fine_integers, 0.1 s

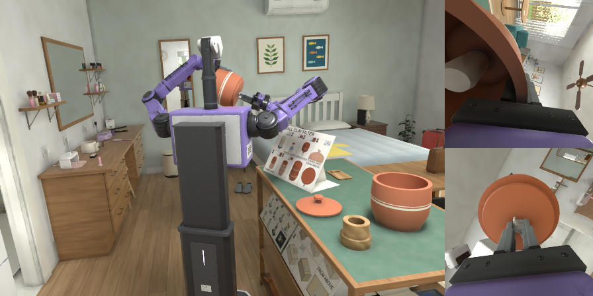R 476 -45 464, -3 91 40, 54 35 -77, 19. L 467 18 594, 1 -95 -32, -1 -32 95, 14. Base. Camera -1206 -437 601, 92 29 -25, 29 -96 -6
47643,-4477,46382,-11149,-3498,-4883,1940,46737,1814,59375,18964,3,110,1434,0,0,0

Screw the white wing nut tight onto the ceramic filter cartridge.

47420,-4775,46260,-11294,-2729,-3678,11,46511,2260,59955,19111,-31,199,0,-1,0,5
